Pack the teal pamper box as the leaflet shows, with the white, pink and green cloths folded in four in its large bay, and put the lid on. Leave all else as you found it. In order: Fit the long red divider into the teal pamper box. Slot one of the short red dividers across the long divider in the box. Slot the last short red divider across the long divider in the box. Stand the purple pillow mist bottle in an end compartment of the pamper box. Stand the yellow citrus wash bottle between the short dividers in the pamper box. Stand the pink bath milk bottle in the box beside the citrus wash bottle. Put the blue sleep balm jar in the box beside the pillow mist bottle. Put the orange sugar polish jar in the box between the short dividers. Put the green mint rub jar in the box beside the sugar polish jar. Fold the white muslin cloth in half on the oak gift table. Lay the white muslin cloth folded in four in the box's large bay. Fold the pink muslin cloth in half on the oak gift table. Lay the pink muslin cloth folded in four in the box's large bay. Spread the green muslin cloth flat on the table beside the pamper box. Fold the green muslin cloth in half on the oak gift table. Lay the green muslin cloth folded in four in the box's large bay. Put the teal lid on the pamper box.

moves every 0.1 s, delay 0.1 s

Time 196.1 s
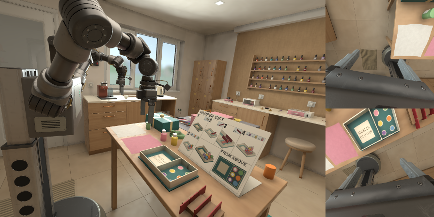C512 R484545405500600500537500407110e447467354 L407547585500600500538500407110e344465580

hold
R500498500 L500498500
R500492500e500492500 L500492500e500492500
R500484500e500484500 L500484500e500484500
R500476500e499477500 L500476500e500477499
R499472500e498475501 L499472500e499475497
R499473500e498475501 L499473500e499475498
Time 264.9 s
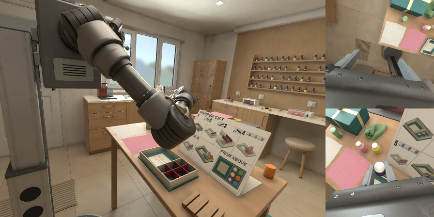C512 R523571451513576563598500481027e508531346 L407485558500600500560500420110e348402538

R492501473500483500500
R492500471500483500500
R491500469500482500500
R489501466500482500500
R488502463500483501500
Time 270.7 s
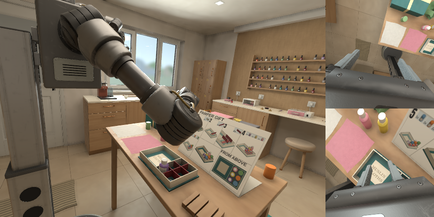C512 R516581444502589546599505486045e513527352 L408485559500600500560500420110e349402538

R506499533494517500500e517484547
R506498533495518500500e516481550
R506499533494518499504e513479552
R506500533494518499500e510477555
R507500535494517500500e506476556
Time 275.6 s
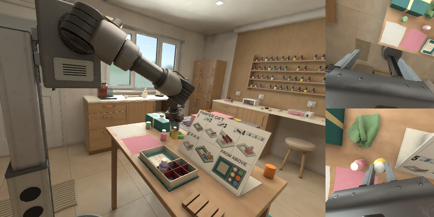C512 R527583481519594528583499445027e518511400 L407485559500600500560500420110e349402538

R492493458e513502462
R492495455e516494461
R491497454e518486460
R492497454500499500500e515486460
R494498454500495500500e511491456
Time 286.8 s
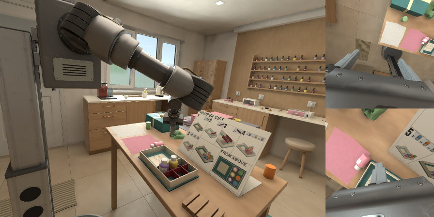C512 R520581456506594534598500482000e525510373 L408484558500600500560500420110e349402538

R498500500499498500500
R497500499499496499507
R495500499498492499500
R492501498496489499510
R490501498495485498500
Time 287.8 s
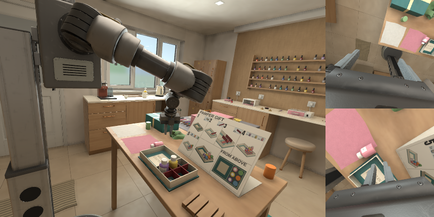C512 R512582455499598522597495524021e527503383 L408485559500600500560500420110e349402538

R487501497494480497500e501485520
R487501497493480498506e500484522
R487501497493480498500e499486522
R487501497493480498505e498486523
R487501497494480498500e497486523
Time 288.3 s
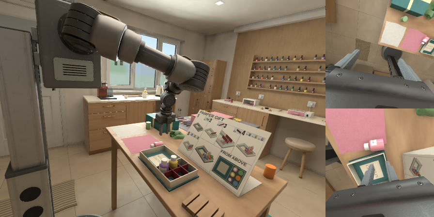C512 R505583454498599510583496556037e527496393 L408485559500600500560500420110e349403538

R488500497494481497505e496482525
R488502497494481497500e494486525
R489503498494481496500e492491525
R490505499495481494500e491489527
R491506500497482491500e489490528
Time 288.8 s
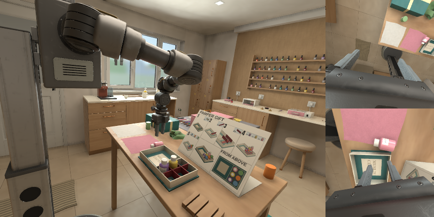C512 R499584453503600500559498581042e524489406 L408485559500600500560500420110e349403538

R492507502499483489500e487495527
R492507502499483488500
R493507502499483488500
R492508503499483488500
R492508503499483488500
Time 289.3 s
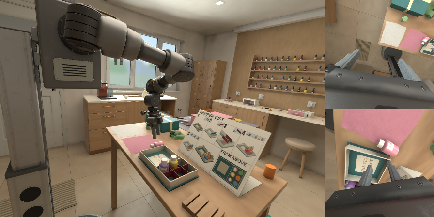C512 R496588454522597501532492594042e518489418 L407485559500600500560500420110e349403538

R491508503499483488500e479501528
R492508503499483488500e476497531
R492507504499483488500
R492507504499483488500
R492507503498483488500
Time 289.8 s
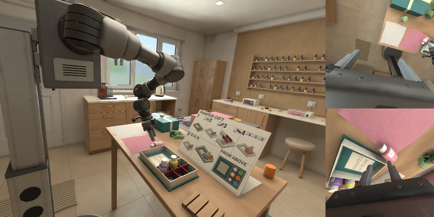C512 R492592456540591509501490600042e507490431 L407485559500600500560500420110e349403538

R492508503498483488500
R491508503499483488500
R491507504499483488500
R490507504499483489500
R492506504499485490500
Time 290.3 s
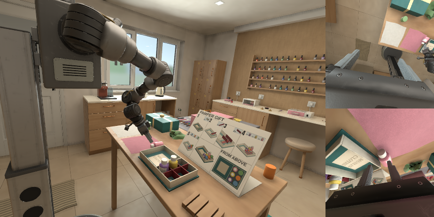C512 R487596458554582520470496595042e494497440 L407485559500600500560500420110e349403538

R494505503499488492500
R496503502500492494500e483506508
R497502501500495496500e486503507
hold
R500500500500499499500
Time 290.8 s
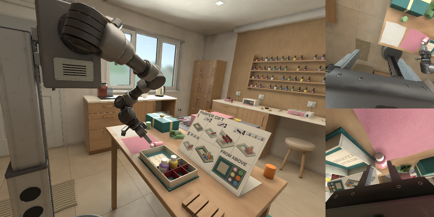C512 R485597459558577527458500591042e486501444 L407485559500600500560500420110e349402538

hold
hold
R502504500
R503508502
R506514503e508511490
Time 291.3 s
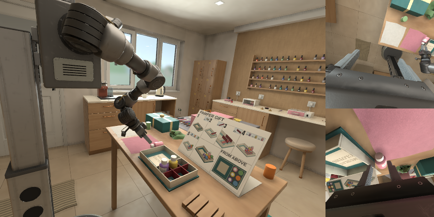C512 R486599459558576527457500590042e487502443 L407485559500600500560500420110e349402538

R508517504e513516484
R509519504e515519481
R509519504e514517482
R507515503e511513485
R505511503e508509489
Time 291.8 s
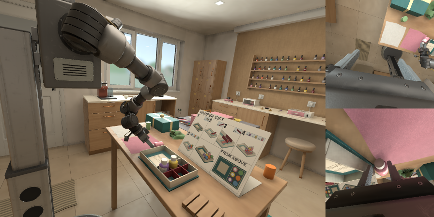C512 R490607461558577527457500590042e492510435 L408484559500600500560500420110e348402538

hold
R501502501
hold
hold
R500500499
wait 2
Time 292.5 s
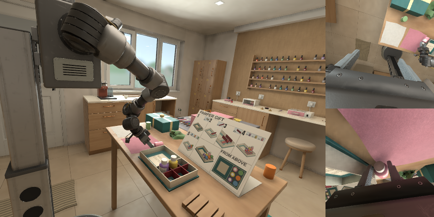C512 R491609462558576527457500590042e493511434 L408485559500600500560500420110e349402538

R499500499
hold
R500500499
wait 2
R500500500500500500460
R500500500500500500460
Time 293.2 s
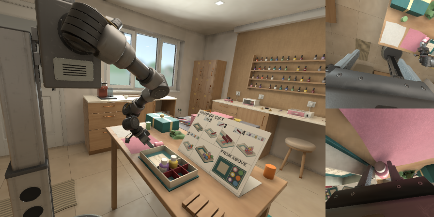C512 R491609461558577527457500590042e493511434 L408485559500600500560500420110e349402538

R500500500500500500460
R500500500500500500468
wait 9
R500499500
hold
hold
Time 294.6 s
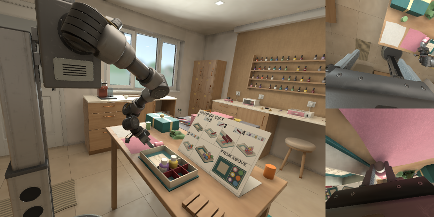C512 R491609461558577527457500590027e493511434 L408485559500600500560500420110e349402538

hold
R501497500
R501493500e505500496
R502488501e507497496
R502483501
R503475501
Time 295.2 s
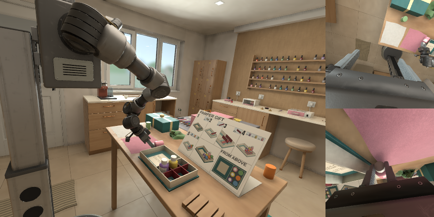C512 R491606462558577527457500590027e495509433 L408485559500600500560500420110e349402538

R504471501500500500500e505478509
R505470501500501501500e504469513
R506472500500503503500e505464513
R507477497499508507500e510462507
R507484495499511510500e515465500
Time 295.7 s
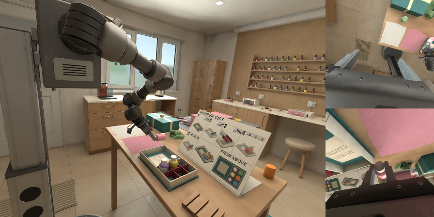C512 R493592462556578526460499591027e499495437 L407485559500600500560500420110e349403538

R507488494499513513500e521471490
R507490493499513513500
R507490494499514513500
R506490494499513513500
R506490494499513514500
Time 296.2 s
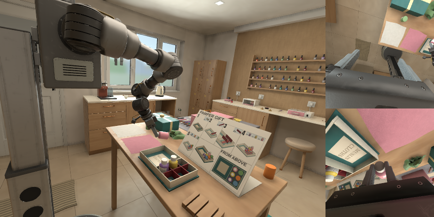C512 R497586459543589513482494598027e510484429 L408485559500600500560500420110e349403538

R505490494499513513500
R506490494499514513500e522494473
R506490494499514513500
R506490495499513513500
R505490495499513513500
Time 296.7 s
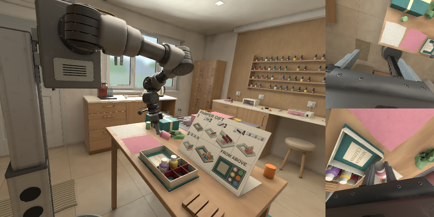C512 R499581456523597504507494600027e520480417 L408485559500600500560500420110e348403538

R505489495499513513500
R506489494499513513500
R508491492501513513500
R510493489503512513500
R512496484505512512500
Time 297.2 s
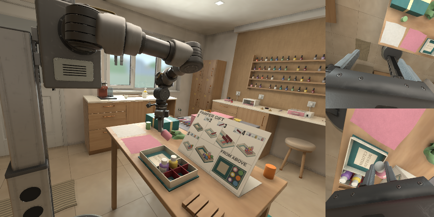C512 R503577453501600502530498595027e528478403 L407485559500600500560500420110e348403538

R514497481507511512500
R515498480509511512500
R516498479510511512500
R515499479509511512500
R516498479509511513500
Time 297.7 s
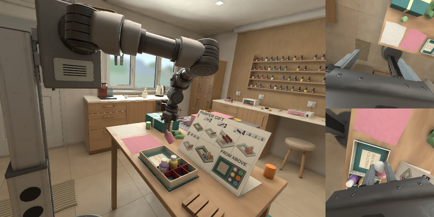C512 R510575443482597517548494587027e534481375 L408485559500600500560500420110e349403538

R516498480509511513500
R516498480509511512500
R517498480509511512500
R517497479509511512500e494503457
R517497479509511512500
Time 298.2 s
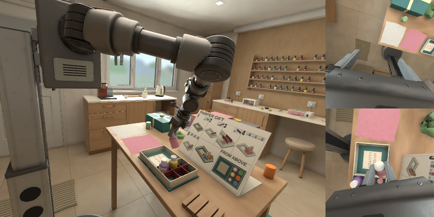C512 R518575433467587536565493575027e532485351 L408485559500600500560500420110e348403538

R517497479509511512500
R517497480510511512500
R517497481510511512500
R517499481509511512500
R515503484508510511500
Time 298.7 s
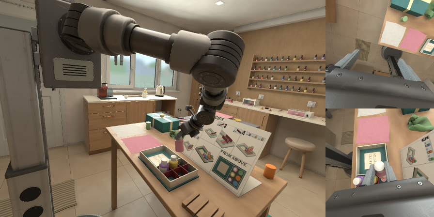C512 R526573423459572557579497561027e527488335 L408485559500600500560500420110e348402538

R511511488506507507500
R506519493
R502521498
R500520500
R500515500
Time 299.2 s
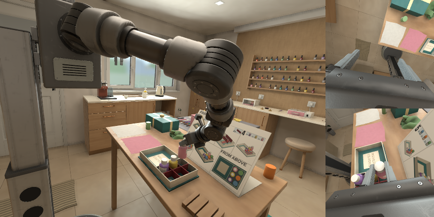C512 R530580419459564565584500554027e525494335 L408484559500600500560500420110e348402538

R500510500
R500505499500500500500
R500502499
hold
hold
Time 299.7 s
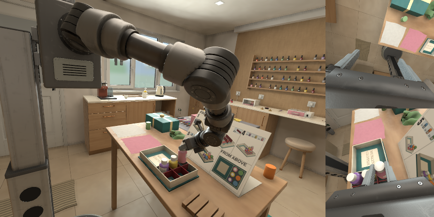C512 R530584418459564564584500554027e525496336 L408485559500600500560500420110e349402538

hold
R499503501
R498507501
R498512500
R499514500
R500516500
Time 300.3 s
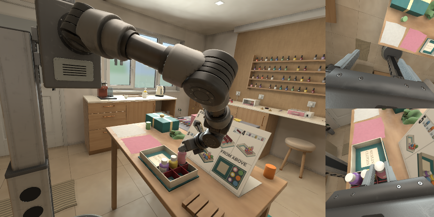C512 R530587419459564565584500554027e525498338 L408485559500600500560500420110e349402538

R500516500
R500514500
R499511500
R500506500
hold
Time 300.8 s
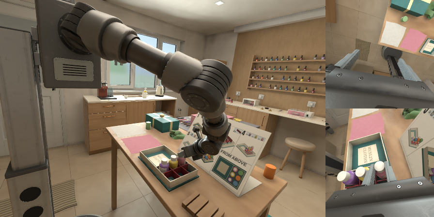C512 R530594419458564565584500554027e525502341 L408485559500600500560500420110e349402538

hold
hold
hold
R500501500500500500512
hold
hold
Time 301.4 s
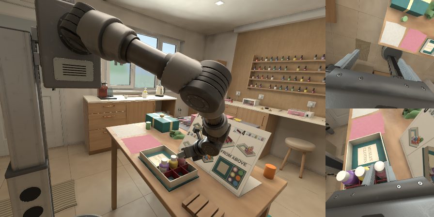C512 R530594419458564565584500554029e524502341 L407485559500600500560500420110e349402538

hold
hold
hold
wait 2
R500496499
R501491499
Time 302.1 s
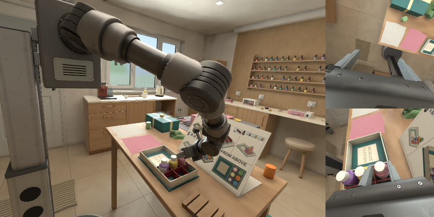C512 R530594419458564565584500554039e524502340 L408485559500600500560500420110e349402538

R501482498
R501474498499500500503e504480490
R504469497497500498500
R507466497494500496505
R509469496490499494500
